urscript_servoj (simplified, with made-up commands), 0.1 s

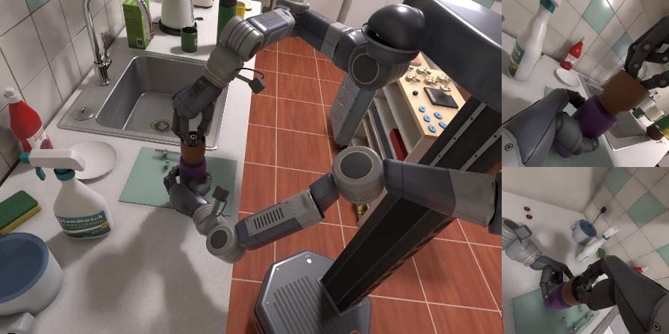R joints 76 86 -82 110 73 -65 26, 481 -291 221, 1 0 -100, 98 18 1, 7, tips 15 35 124, 24 58 125, 6 57 125, -10 43 56, -22 41 51. L joints -52 66 113 36 -3 -68 -40, 486 -288 93, -49 -84 -24, -86 51 0, 60, tips 15 -8 124, 24 -83 125, 6 -83 125, -10 -43 56, -22 -42 51. Torso joints 696. Base. Camera 661 214 720, -39 -56 -73, -89 43 14
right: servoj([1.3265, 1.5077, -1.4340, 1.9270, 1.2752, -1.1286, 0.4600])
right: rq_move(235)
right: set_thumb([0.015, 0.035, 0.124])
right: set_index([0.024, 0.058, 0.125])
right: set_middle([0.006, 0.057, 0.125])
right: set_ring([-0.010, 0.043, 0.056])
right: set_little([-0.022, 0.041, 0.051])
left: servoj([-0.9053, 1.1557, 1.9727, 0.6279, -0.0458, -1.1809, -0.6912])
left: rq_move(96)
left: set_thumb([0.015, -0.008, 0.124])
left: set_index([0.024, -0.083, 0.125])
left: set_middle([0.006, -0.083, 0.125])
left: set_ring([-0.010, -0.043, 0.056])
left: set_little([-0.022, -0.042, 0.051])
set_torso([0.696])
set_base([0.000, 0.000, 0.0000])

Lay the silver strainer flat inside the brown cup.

right: rq_move(222)
right: set_thumb([0.015, 0.032, 0.124])
right: set_index([0.024, 0.061, 0.125])
right: set_middle([0.006, 0.060, 0.125])
right: set_ring([-0.011, 0.042, 0.056])
right: set_little([-0.021, 0.041, 0.051])
left: rq_move(135)
left: set_thumb([0.017, -0.040, 0.119])
left: set_index([0.023, -0.066, 0.123])
left: set_middle([0.006, -0.068, 0.122])
left: set_ring([-0.010, -0.042, 0.056])
left: set_little([-0.021, -0.041, 0.051])
